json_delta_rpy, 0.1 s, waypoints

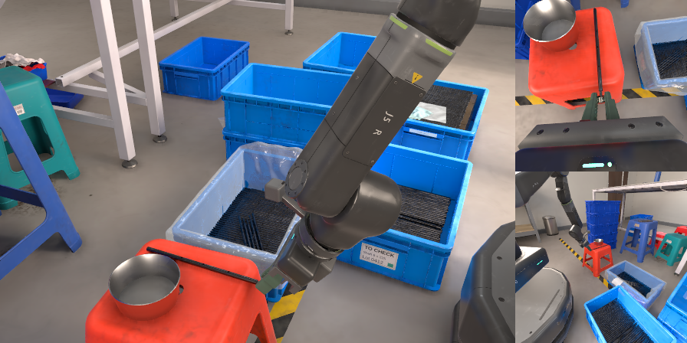R 274 537 285, 39 39 -84, 71 -71 0, 13. Camera -196 745 815, 78 -32 -54, -38 -92 0

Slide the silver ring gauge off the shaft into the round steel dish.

{"arm": {"position": {"x": -13.8, "y": -14.3, "z": -1.0}, "rotation": {"roll": -0.1, "pitch": -0.1, "yaw": 0.0}, "grip": 0.00}}
